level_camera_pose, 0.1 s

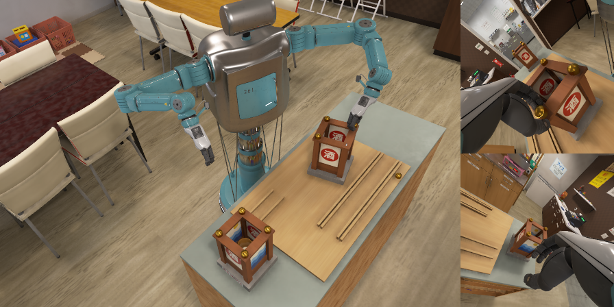R -181 946 883, 1 100 0, 42 0 -91, 35, tips 15 22 124, 24 72 125, 7 71 125. L 437 1048 1114, 0 100 1, 67 -1 74, 31, tips 15 -24 124, 24 -70 125, 7 -70 125. Base. Camera 2101, -7 73 68, 100 10 0
R455736471501600500542500409035t500500500i500500500m500500500 L609762528500600501567499574031t500500500i500500500m500500500 B500500500

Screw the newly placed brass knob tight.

L609762528500600501535499594027t500495500i500502500m500502500
